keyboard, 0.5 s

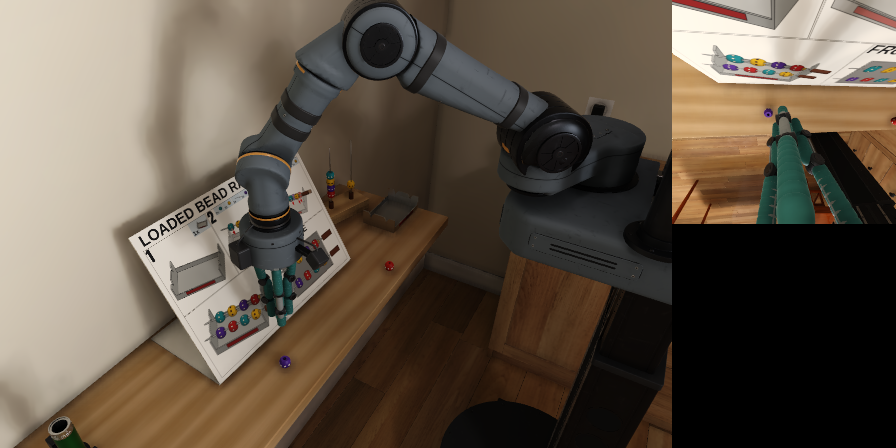R -113 627 628, -1 100 0, -18 0 98, 19. Base. Camera 724, -1 57 82, 100 2 0

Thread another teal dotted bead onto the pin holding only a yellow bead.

> d36 r45 w97 x6
